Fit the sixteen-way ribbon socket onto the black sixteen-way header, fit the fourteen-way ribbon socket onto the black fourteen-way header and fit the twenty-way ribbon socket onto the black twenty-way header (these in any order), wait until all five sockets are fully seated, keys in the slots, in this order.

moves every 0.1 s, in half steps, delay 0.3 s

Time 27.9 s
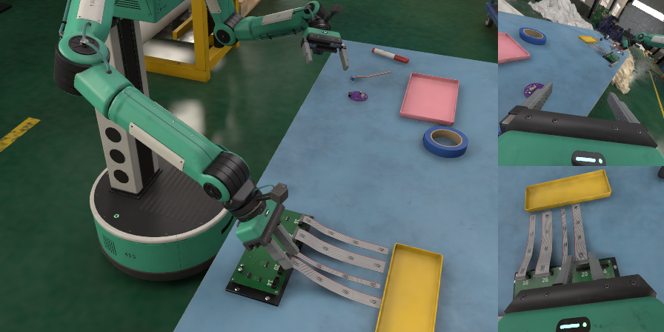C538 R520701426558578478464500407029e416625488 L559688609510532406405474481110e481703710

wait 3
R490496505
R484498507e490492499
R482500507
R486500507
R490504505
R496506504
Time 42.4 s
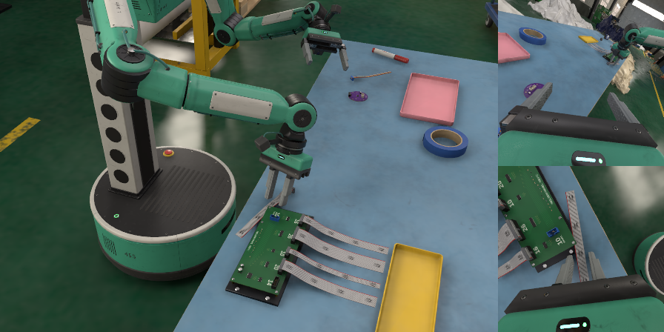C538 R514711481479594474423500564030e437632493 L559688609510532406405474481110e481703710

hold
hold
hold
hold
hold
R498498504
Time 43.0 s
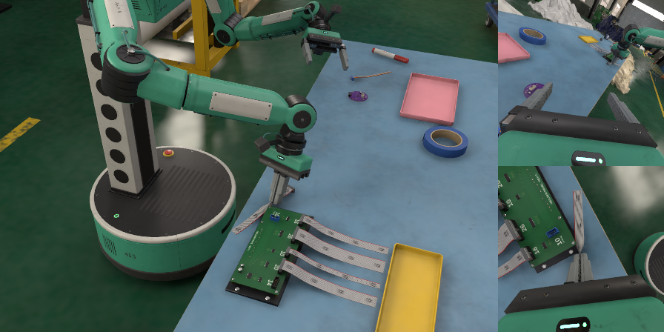C538 R514712481479594474423500564002e437632493 L559688609510532406405474481110e481703710

R494496506
R491496509500496500500
R488496507500490500500
R488498507500484500500
R488498507500482500500
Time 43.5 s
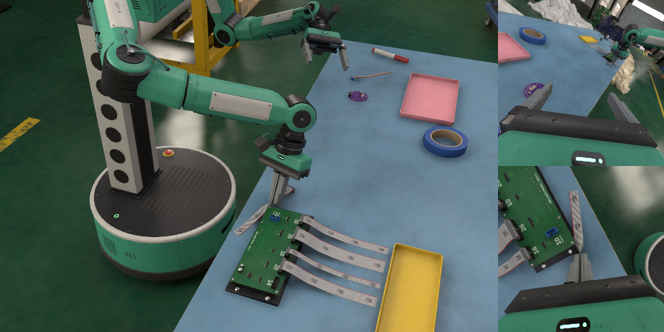C538 R513711482479594474423500564002e436632493 L559688609510532406405474481110e481703710

R488496505500482500500
R490496505500484500500
R492498507498486500500
R494498504
hold
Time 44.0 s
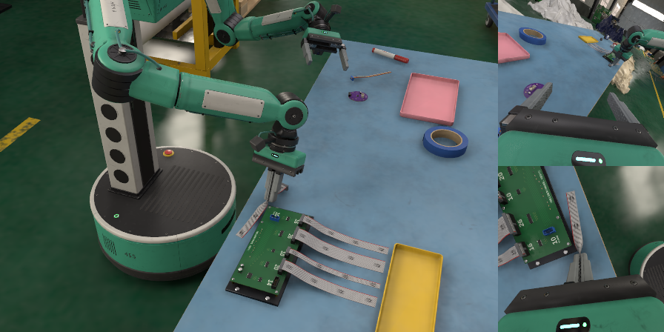C538 R510711483483594471414500551002e431631492 L559688609510532406405474481110e481703710

hold
hold
hold
hold
R500498500
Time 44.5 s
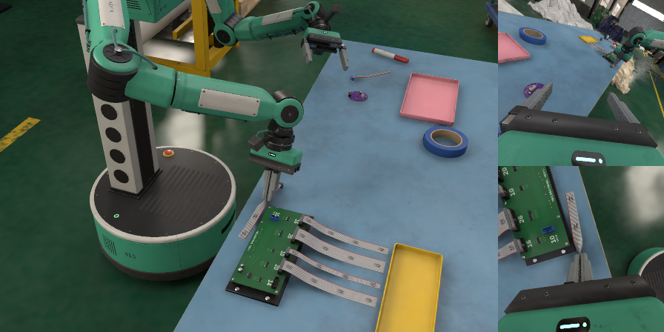C538 R510711483484594470412500548002e430631491 L559688609510532406405474481110e481703710

hold
hold
hold
R498498502500500500530
hold
hold
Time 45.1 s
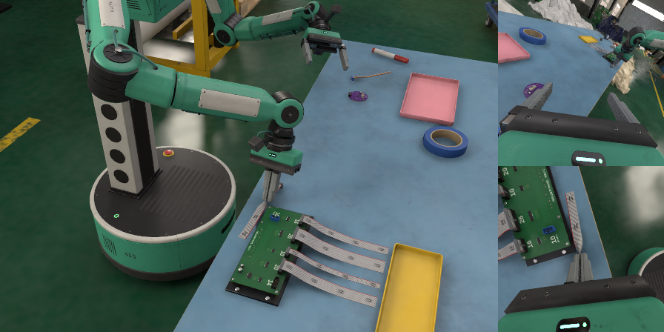C538 R510711483484594470412500548002e431631491 L559688609510532406405474481110e481703710

R498496502
R500488506500500500509
R505468516e508488499
R510458525494500502500e518484501
R515460535484498507500
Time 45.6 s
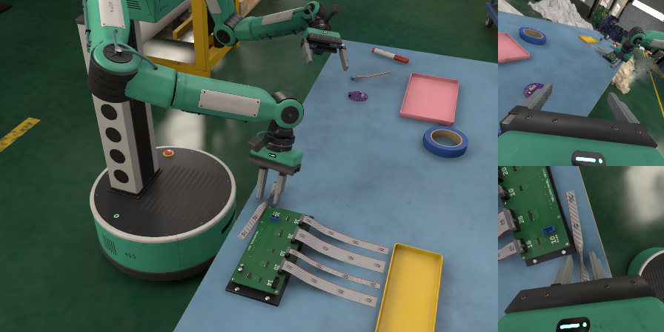C538 R510711483484594470412500548041e430630491 L559688609510532406405474481110e481703710

R519470543477496512500
R521476543475496514500
R517486537479496512500
R512490527484498507500
R505492516490498505500
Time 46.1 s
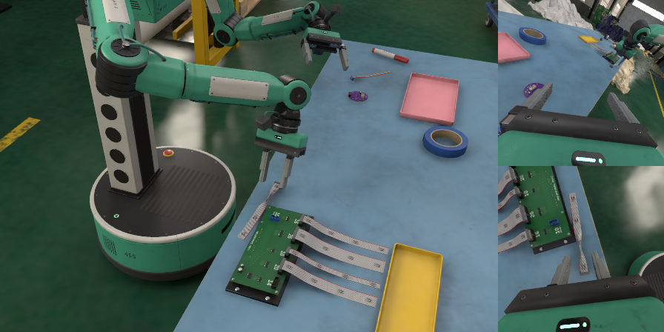C538 R514703491479589459411501546041e439629493 L559688609510532406405474481110e481703710

R501494508
hold
hold
R498508502494502502500
R498516502488502505497
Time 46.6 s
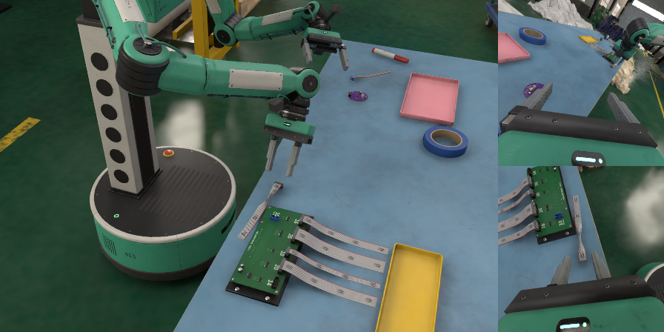C538 R516701496476583450410500544041e444629495 L559688609510532406405474481110e481703710

R500520502488502507500
R500516500488502507496
R498516500
R498518502
R498516502498500500500
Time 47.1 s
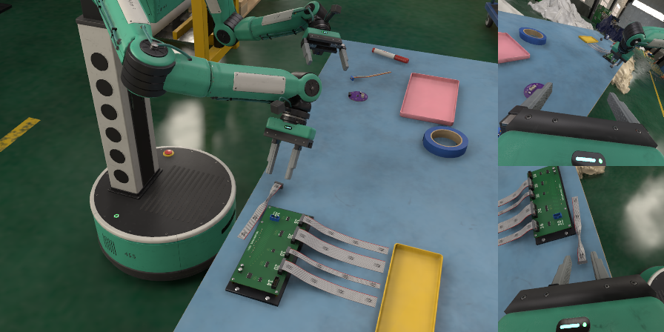C538 R516705495472579445411500545036e449632498 L559688609510532406405474481110e481703710

R498512502
hold
hold
R500496502500500500463
hold
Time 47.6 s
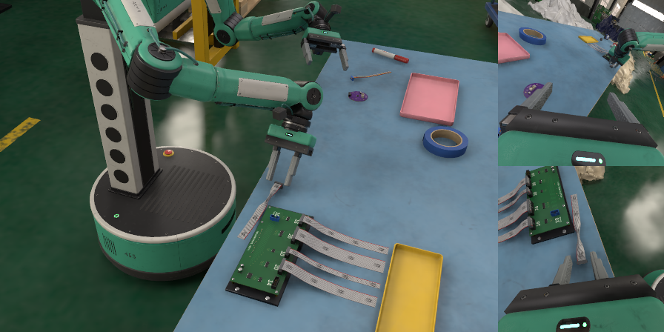C538 R516709495470576443411500546037e450634499 L559688609510532406405474481110e481703710

hold
R498498502
hold
hold
hold
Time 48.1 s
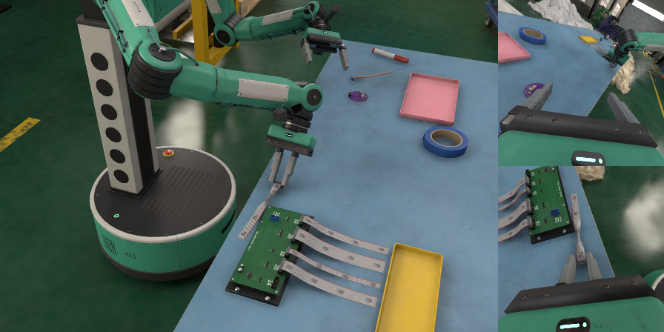C538 R516709495470576443411500546021e450634499 L559688609510532406405474481110e481703710

R497472508
R497442512500498500500
R499412510500490500500
R498394506502482500500e480448479
R500386504502480500500e478442480
R500386500502480500500
R503388488500478500500
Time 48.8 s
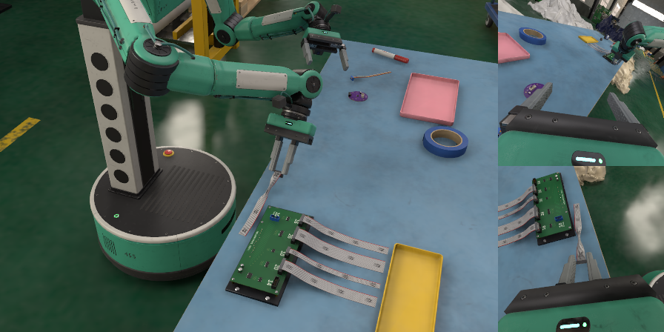C538 R516696497474577442409500541021e446626495 L559688609510532406405474481110e481703710

R504394474500474500500
R505418458502470500500
R506444445502466500500
R507466435502462500500
R507480427502460500500
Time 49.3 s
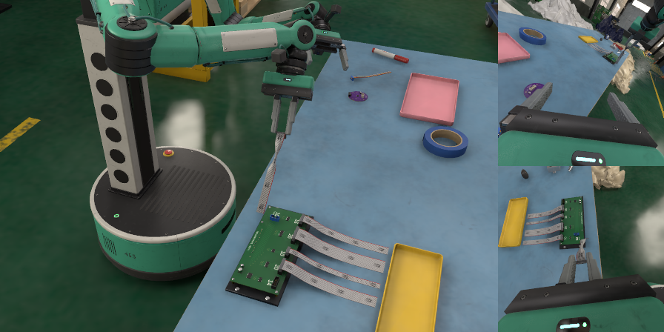C538 R517666491489578439401500517021e437614491 L559688609510532406405474481110e481703710

R508488419502460500500
R508494415502460500500
R508498413502462500500e455492493
R508500413502462500500
R508498413502460500500
